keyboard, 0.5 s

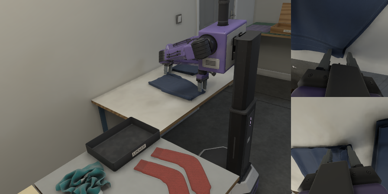R 113 869 2105, -16 98 -13, 70 20 68, 50. L 344 870 1721, -3 100 -6, 72 6 70, 50. Base. Camera 900, -5 46 89, 100 10 0

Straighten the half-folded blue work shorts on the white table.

R> d2 f3 w4 i12 l13 L> d9 f1 w9 i10 l9
